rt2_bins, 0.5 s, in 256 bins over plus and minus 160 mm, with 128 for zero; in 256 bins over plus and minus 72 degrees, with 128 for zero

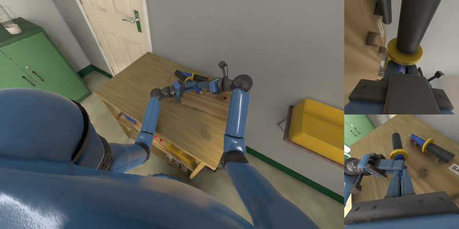R 636 91 948, 32 75 -58, 86 -48 -16, 8. L 653 135 912, 68 -73 1, -1 0 100, 25. Base. Camera 95 28 1437, 51 22 -83, 40 -92 0

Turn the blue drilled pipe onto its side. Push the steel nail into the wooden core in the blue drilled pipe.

0 128 129 125 128 128 128 192 128 128 128 128 128 128 223 128 128 128
